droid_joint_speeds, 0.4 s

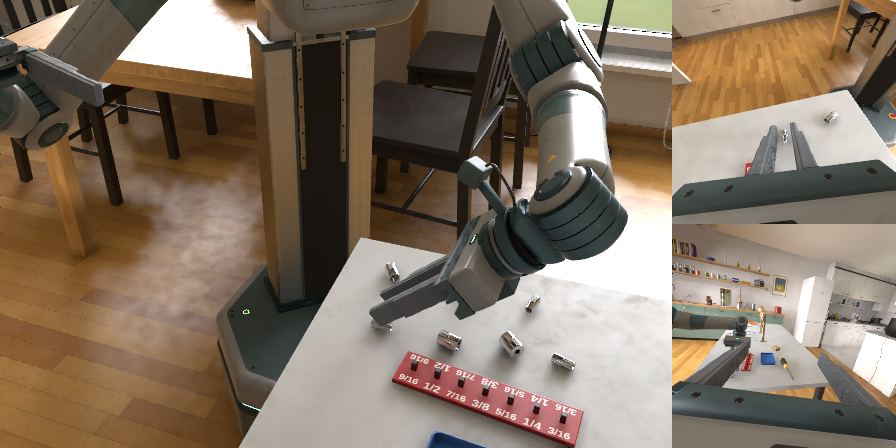R joints -13 40 51 120 -73 64 -39, 485 -493 1088, 84 54 -7, 55 -84 0, 128. L joints 64 -8 -50 38 -95 99 -96, 615 -156 840, -51 -50 -70, -70 72 0, 24. Torso joints 690. Camera 1164 -425 1373, -78 29 -56, 35 94 -1

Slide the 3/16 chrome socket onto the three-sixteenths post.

[0.00, 0.00, 0.00, 0.00, 0.00, 0.00, 0.00, 0.00, -0.03, -0.02, -0.02, -0.06, -0.01, -0.04, -0.06, 0.81, 0.000]
